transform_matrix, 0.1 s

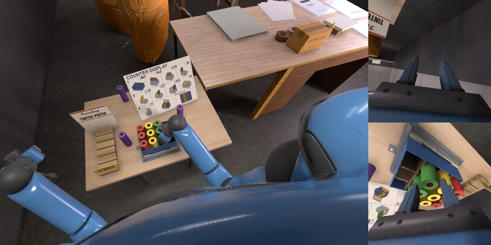R 462 -38 1018, 30 28 -91, -69 72 0, 46. L 475 458 1189, 68 41 -60, -52 86 0, 47. Base. Camera 94 -23 1755, 48 -17 -86, -34 -94 0
right matrix: -0.657 -0.693 0.297 0.462 -0.632 0.721 0.283 -0.038 -0.410 -0.002 -0.912 1.018; gripper: 0.046
left matrix: -0.515 -0.518 0.683 0.475 -0.312 0.855 0.414 0.458 -0.798 0.000 -0.602 1.189; gripper: 0.047
base: 0.000 0.000 0.000

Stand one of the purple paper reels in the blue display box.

right matrix: -0.658 -0.693 0.294 0.466 -0.633 0.721 0.283 -0.040 -0.408 0.000 -0.913 1.035; gripper: 0.063
